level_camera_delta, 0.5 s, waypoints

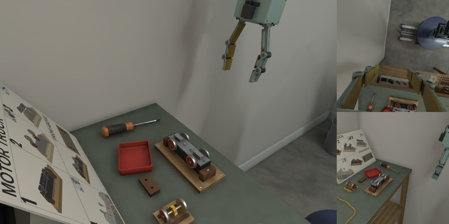R 251 311 760, -14 99 -7, 58 3 -81, 108. Camera 477, 0 54 84, 100 0 0

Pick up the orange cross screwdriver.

R425503476495502508487
